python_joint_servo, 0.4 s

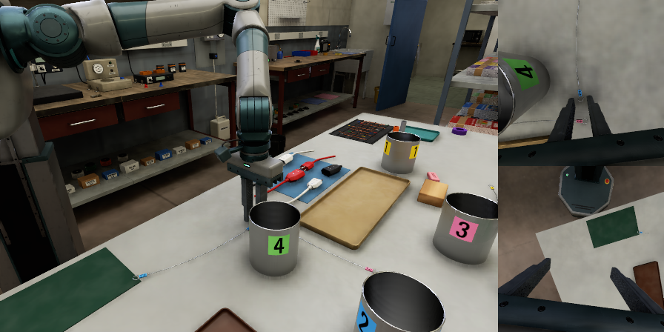R joints 105 13 -83 100 -74 97 -91, 521 27 1153, 0 0 -100, 0 100 0, 128. L joints 21 100 -56 116 -97 54 -43, 338 596 841, 0 0 -100, -91 -42 0, 26. Torso joints 731. Base. Camera 893 352 1269, -83 35 -43, 39 92 -1
right.servo_j([1.835, 0.233, -1.451, 1.747, -1.285, 1.699, -1.594])
right.gripper.move(0.128)
left.servo_j([0.366, 1.751, -0.978, 2.032, -1.698, 0.947, -0.748])
left.gripper.move(0.026)
torso.move(0.731)
base.move(0.000, 0.000, 0.000)

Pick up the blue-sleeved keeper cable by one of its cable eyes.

left.servo_j([0.357, 1.733, -0.987, 2.019, -1.718, 0.936, -0.742])
